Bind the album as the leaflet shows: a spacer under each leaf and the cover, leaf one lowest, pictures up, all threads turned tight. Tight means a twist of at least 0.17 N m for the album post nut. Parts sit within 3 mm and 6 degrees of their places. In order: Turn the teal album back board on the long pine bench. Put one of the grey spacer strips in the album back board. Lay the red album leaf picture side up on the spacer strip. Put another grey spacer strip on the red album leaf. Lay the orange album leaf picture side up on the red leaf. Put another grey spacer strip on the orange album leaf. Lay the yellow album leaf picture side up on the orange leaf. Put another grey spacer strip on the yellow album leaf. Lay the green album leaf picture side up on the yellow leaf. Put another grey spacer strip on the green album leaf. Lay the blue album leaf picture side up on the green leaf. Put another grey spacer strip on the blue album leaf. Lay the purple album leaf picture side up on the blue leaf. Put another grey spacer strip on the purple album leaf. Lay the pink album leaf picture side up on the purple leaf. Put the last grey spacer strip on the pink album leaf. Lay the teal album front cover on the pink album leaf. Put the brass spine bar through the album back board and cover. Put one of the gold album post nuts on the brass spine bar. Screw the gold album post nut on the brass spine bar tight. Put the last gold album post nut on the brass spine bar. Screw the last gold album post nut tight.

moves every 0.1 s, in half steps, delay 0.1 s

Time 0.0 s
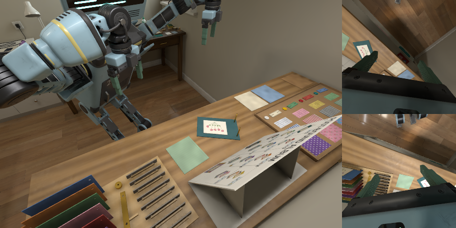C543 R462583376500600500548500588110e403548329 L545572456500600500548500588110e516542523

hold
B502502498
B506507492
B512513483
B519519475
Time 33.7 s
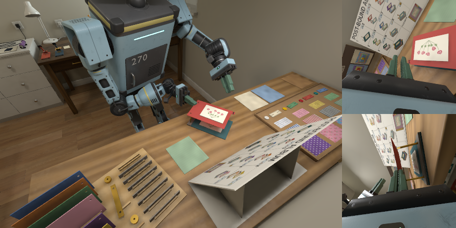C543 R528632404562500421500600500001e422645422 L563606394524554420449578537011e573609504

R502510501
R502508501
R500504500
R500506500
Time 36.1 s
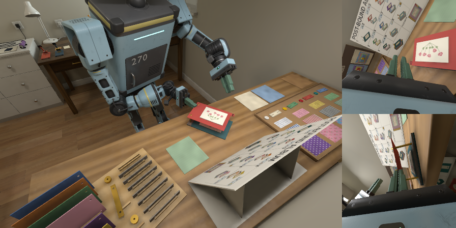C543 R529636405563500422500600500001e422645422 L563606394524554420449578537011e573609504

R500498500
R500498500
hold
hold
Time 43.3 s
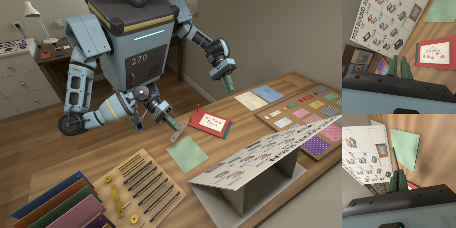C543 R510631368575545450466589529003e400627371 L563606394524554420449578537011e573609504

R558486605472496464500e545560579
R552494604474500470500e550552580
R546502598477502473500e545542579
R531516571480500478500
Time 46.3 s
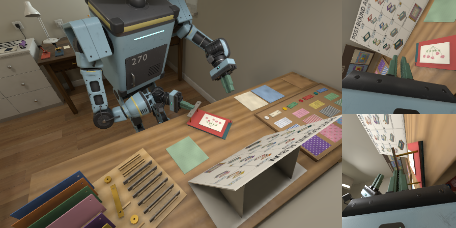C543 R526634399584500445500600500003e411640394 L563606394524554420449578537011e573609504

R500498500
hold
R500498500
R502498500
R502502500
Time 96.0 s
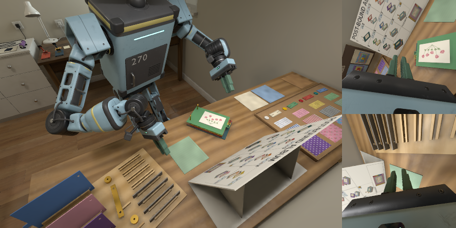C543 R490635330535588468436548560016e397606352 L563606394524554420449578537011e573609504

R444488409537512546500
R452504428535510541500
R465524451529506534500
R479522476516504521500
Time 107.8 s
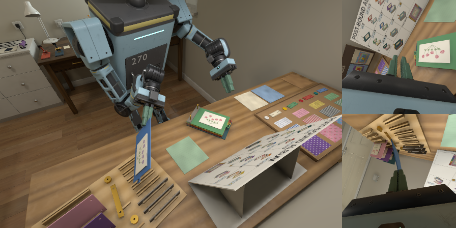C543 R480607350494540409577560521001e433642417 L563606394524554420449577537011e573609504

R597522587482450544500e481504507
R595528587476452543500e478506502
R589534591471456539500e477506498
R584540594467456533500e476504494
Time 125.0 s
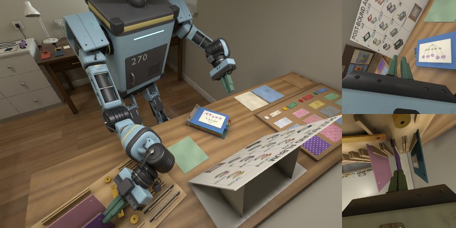C543 R452623279431536437567500426001e440620369 L563606394524554420449578537011e573609504

R536452561505480519500e488526524
R552472590506470530500e481546546
R559490602508464537500e485556570
R561502608507460542500e480556575
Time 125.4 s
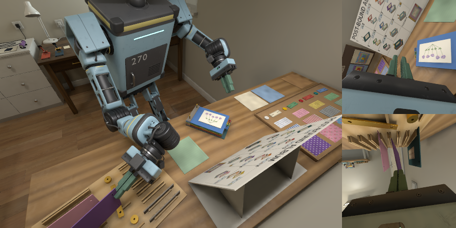C543 R463616296439526425580518442001e437628379 L563606394524554420449578537011e573609504

R561506610507458542500e474552577
R560508613505458542500e473546581
R560506613502458541500
R562506612502456541500
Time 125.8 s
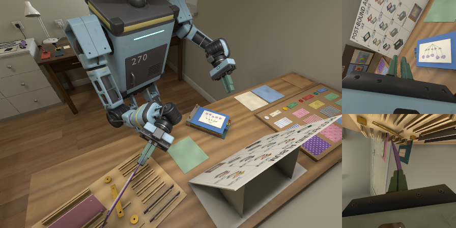C543 R476617321461514409584546471001e431638396 L563606394524554419449578537011e573609504

R564508612500456541500
R564510612498456540500
R564510612496456540500e467514531
R564512614494456541500e471510524
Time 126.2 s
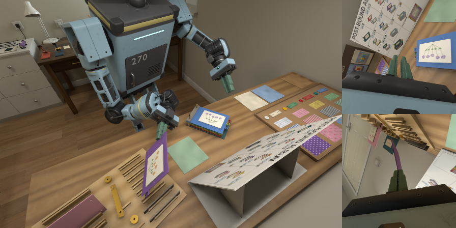C543 R490619346491506401571570497001e423643405 L563606394524554420449578537011e573609504

R566514613492456541500e477506522
R568514613490456540500e485504520
R569516615485456539500e490504519
R571518614483458537500e500504516
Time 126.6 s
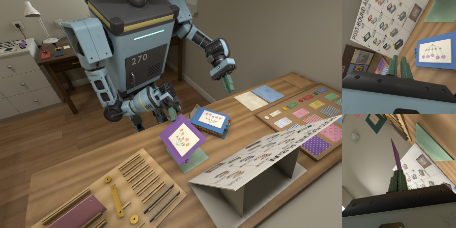C543 R505622371523500403545589511001e420644410 L563606394524554420449578537011e573609504

R572520612481460538500e508500515
R574524611479460538500e513498511
R573530609479460538500e517498508
R560536590480464534500
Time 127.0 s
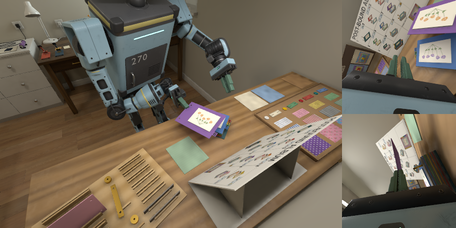C543 R521626396552498414514599506001e422644414 L563606394524554420449578537011e573609504

R542538557486470526500
R522534529492480518500
R509520510
hold
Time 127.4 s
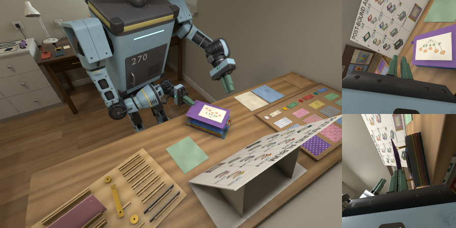C543 R527633404564500423500600500001e422644413 L563606394524554420449578537011e573609504

R502502500
hold
R500500498
hold
R500500500
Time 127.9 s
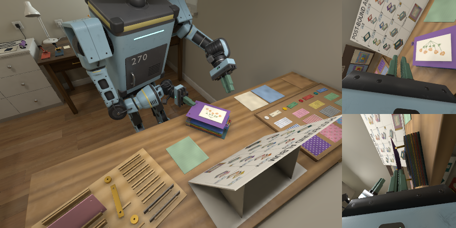C543 R527633404564500423500600500001e422644413 L563606394524554420449578537011e573609504

hold
R502504501
R502508501
R500508500
R500510500
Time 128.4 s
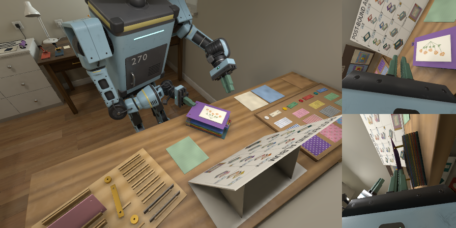C543 R527634404564500423500600500001e422644413 L563606394524554420449578537011e573609504

R500510500
R500510500
R500508500
hold
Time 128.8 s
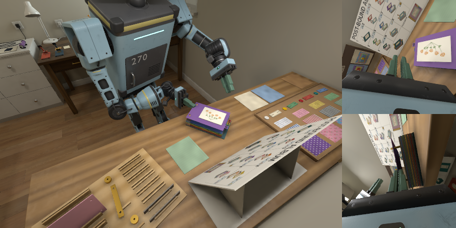C543 R527637404564500423500600500001e422644413 L563606394524554420449578537011e573609504

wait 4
R500498500
hold
hold
hold
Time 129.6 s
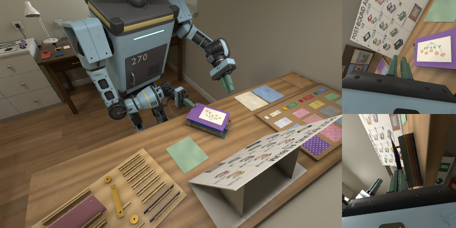C543 R527636404564500423500600500001e422644413 L563606394524554420449578537011e573609504

R500500500500500500510
R500500500500500500507
hold
hold
R485500508
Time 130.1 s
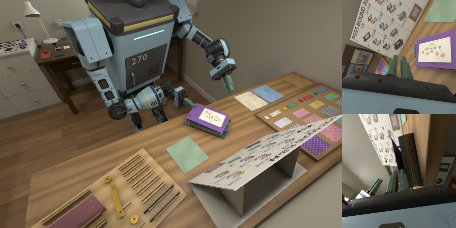C543 R527636404564500423500600500006e422644413 L563606394524554420449578537011e573609504

R458500523
R446496508503498505500
R452488465514492513500e445500463
R466484424519488518500e448492435
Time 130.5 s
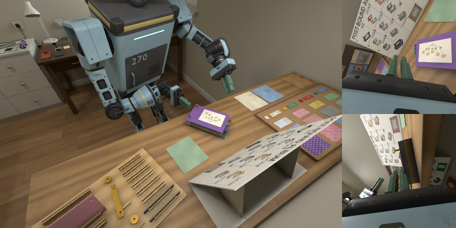C543 R519636406565504424497600503006e412644411 L563606394524554419449578537011e573609504

R478486398520488520500e459484422
R486488390520488520510e470478417
R490492387520492522500e480472414
R488496388521496524500e491466416
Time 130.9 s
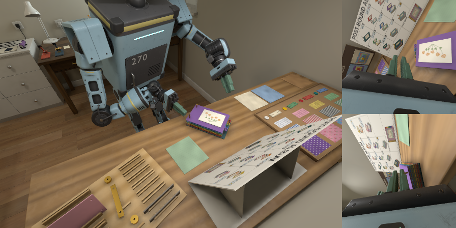C543 R514633383570525433481597517015e405640393 L563606394524554420449578537011e573609504

R485498386523498527500
R481502385524502531500
R479502386527504532500
R475506389529506534500
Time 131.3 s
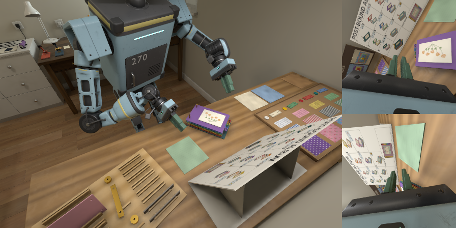C543 R510633357561551439462586533016e405631375 L563606394524554420449578537011e573609504

R472506390530508536500
R470506390532508537500
R466502393534506537500
R462500394537506538500
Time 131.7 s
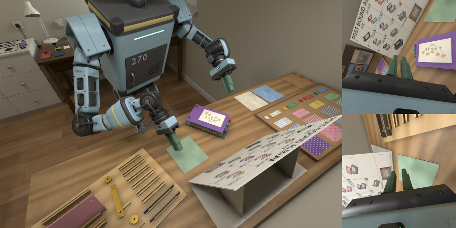C543 R504634332541578452443563554016e411619361 L563606394524554420449578537011e573609504

R459496397537506538500
R457494404536506534500
R458494416535504530500
R460496426532504529500
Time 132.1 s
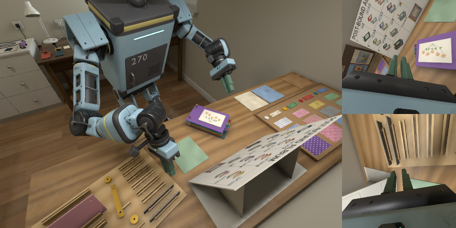C543 R494633310515596476433528569016e421605351 L563606394524554420449578537011e573609504

R465510443527504526500
R473526459524504521500
R484524479514502513500
R494510493503500505500
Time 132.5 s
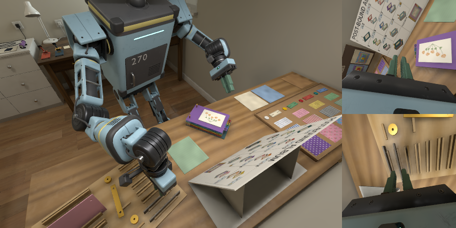C543 R488636299498600496432501573016e430596348 L563606394524554420449578537011e573609504

hold
hold
R500514498
R500530498
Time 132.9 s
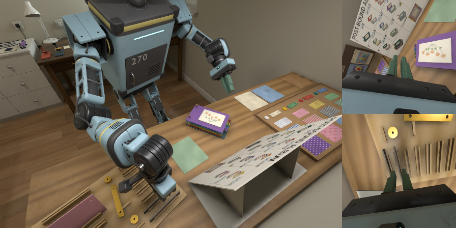C543 R487637299497600496432500573016e430596348 L563606394524554419449578537011e573609504

R500536500
R498532500
R500522500
R500510500500500500484
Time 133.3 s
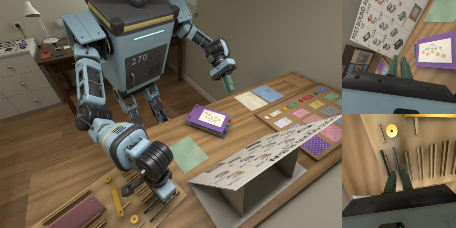C543 R487644299496600496432500573016e430599349 L563606394524554420449578537011e573609504

hold
hold
hold
R500496500
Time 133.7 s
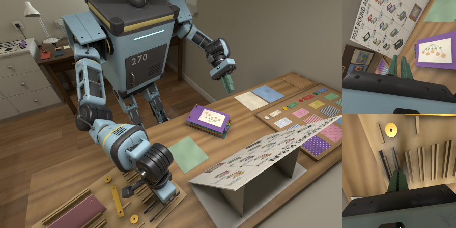C543 R487645299496600497432500573003e430599350 L563606394524554420449578537011e573609504

R502474501
R506452509495500497500
R518458530485500489500
R528476553477500483500
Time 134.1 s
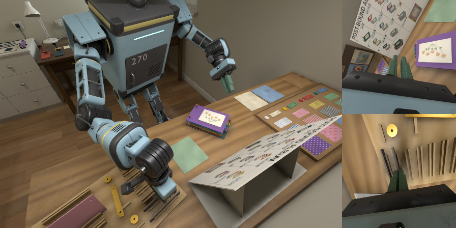C543 R488638300499600493432504573003e427600349 L563606394524554419449578537011e573609504

R536486567472498480500
R543490578469496475500
R548498591465496470500
R548498599462496464500
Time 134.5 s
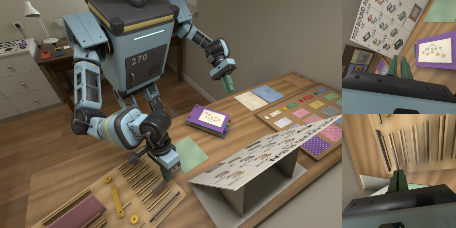C543 R497635316516594471434532568003e418612355 L563606394524554420449578537011e573609504

R548494605461494462500
R546488608461492462500
R543486611463492462500
R541484611467490459500
